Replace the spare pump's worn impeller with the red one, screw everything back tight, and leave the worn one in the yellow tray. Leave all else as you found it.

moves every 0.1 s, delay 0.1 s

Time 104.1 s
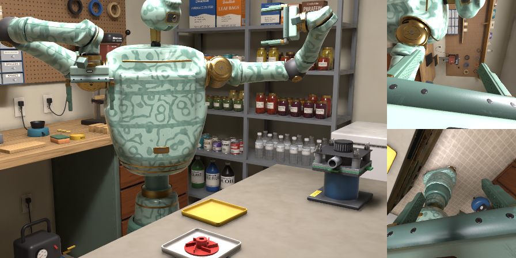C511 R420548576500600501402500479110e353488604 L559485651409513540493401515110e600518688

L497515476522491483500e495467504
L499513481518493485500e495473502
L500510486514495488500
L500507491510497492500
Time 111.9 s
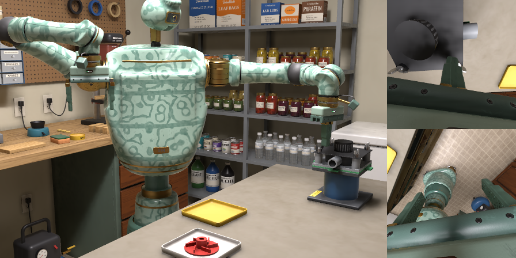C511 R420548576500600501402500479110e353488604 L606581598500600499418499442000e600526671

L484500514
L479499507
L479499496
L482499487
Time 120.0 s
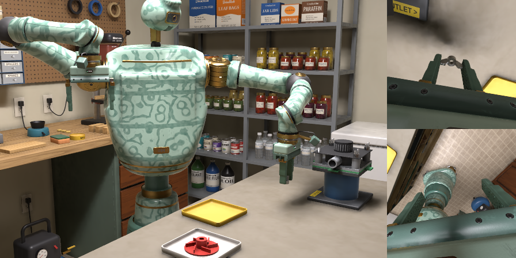C511 R420548576500600501402500479110e353488604 L572614589500600500440500420039e596538654

L500535501
L501523501
L501513501500500500500
L501507501
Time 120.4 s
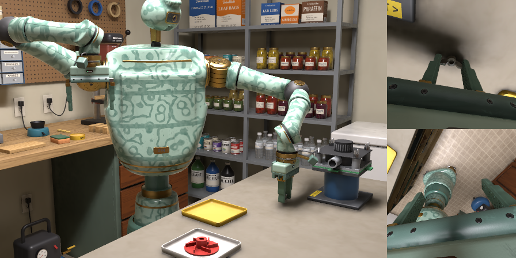C511 R420548576500600501402500479110e353488604 L572625589500600500441500420039e594543652

L500503500
hold
hold
L500500500
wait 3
L500500500500500500513
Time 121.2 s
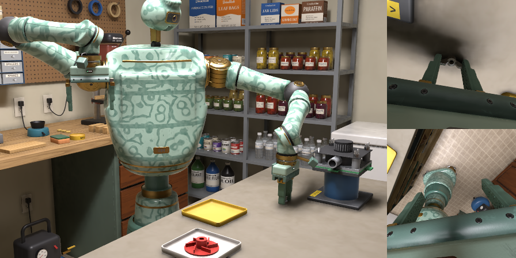C511 R420548576500600501402500479110e353488604 L572626589500600500440500420039e594543652

hold
L500499500
L500493501
L500485501
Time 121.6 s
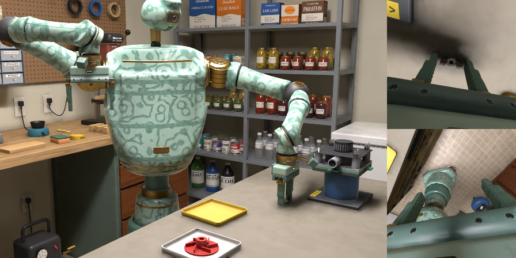C511 R420548576500600501402500479110e353488604 L572626589500600500440500420052e594543652

L500471500
L502458500
L504448501500501500500
L506443502500501500460
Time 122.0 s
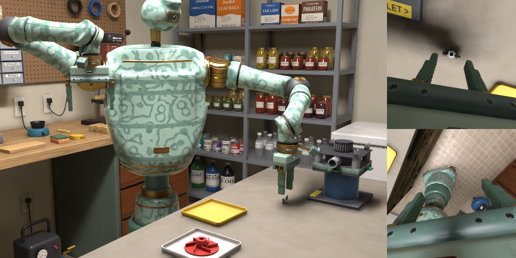C511 R420548576500600501402500479110e353488604 L573611589500600500440500420052e597536655

L510442503500502500460
L515443503501502500460
L521444504501503500487
L527448506501504501500
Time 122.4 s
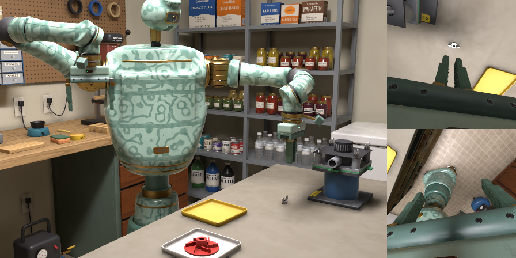C511 R420548576500600501402500479110e353488604 L578587590500600499438500421012e599527660

L534453508500505501500
L541458510500505500500
L548467511500506499500
L552476511500507500500
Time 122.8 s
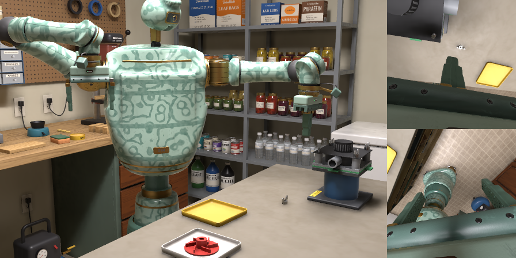C511 R420548576500600501402500479110e353488604 L594567593500600499433499426000e600521666

L556486512501508500500
L557496513500508499500
L557505513500508499500
L557513513500508499500
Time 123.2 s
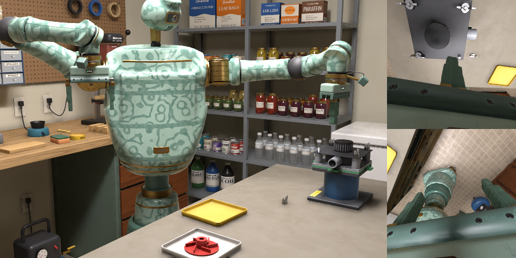C511 R420548576500600501402500479110e353488604 L618563599499600500424499435000e600520667

L549522511500507499500
L539529509500505499500
L524528506500503499500
L510523503
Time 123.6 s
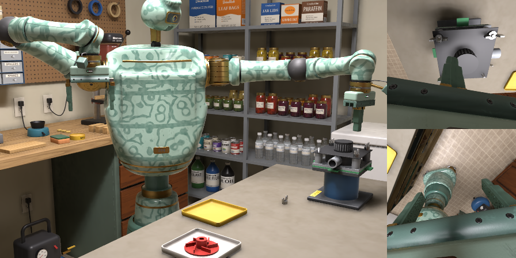C511 R420548576500600501402500479110e353488604 L636573603499600500419499442000e599523664

L502513501
hold
L500500500
hold
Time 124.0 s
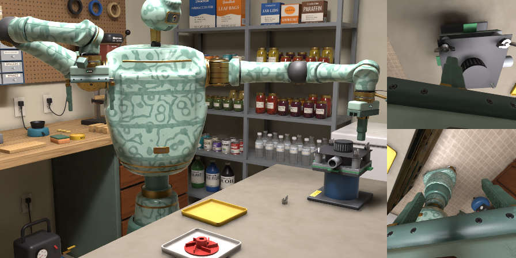C511 R420548576500600501402500479110e353488604 L638578603500600500418500442000e599524664

hold
L499505501
L499511502
L500510501
L500505499
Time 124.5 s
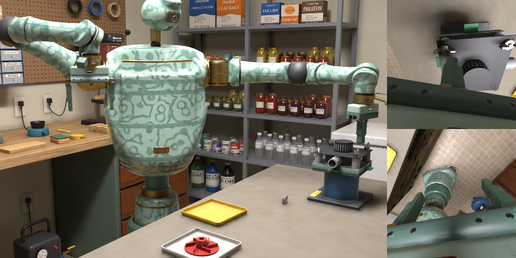C511 R420548576500600501402500479110e353488604 L638581603500600500418500442000e600525665

L500502494
L501500490
L507499488
L514499487
